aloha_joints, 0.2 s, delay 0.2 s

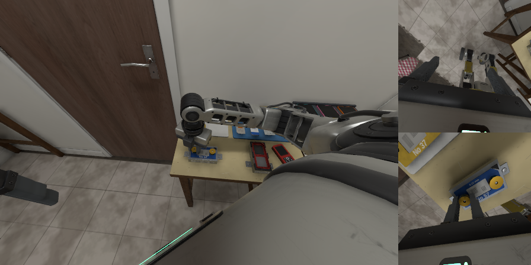R joints 40 41 -57 119 57 -103 119, 351 -159 43, 0 0 -100, -82 -57 0, 24. L joints -23 129 40 139 -58 71 -115, 273 205 252, 0 0 -100, 0 -100 0, 110. Torso joints 416. Base. Head -30 51. Camera 106 -38 484, 55 -31 -78, -50 -87 0
[-0.396, 2.244, 0.700, 2.432, -1.009, 1.239, -2.012, 1.00, 0.700, 0.712, -0.990, 2.082, 0.987, -1.804, 2.077, 0.21, 0.416, 0.000, 0.000, 0.000, -0.523, 0.890]

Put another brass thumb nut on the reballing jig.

[-0.396, 2.244, 0.701, 2.430, -1.007, 1.240, -2.013, 1.00, 0.662, 0.693, -0.944, 2.081, 0.965, -1.831, 2.673, 0.12, 0.416, 0.000, 0.000, 0.000, -0.522, 0.890]
